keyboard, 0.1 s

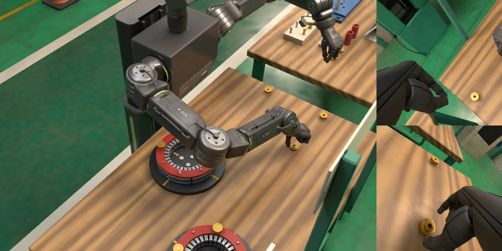R 377 1139 1000, 0 100 0, 90 0 43, 29, tips 13 11 104, 13 68 105, 5 36 62, -9 34 55, -18 33 50. L 493 934 1217, 0 100 0, -58 1 82, 0, tips 12 -35 104, 15 -44 106, 5 -37 57, -8 -34 51, -18 -34 46. Base. Camera 1172, -1 72 69, 100 1 0

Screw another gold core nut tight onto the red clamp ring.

R> f1 w1 k2
